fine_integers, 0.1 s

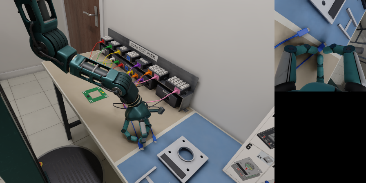R 271 -340 15, -20 -49 -85, -96 -6 27, 17, tips 0 -17 136, 14 8 137, -15 8 137. Base. Camera -30 -603 554, 56 57 -60, 76 -64 9
27133,-34011,1543,19580,-17116,2408,1687,0,-1684,13624,1423,821,13663,-1467,847,13668,0,0,0

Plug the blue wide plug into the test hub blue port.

27051,-34322,734,19502,-17198,2376,1773,0,-1697,13627,1430,806,13617,-1452,842,13653,2,0,-1
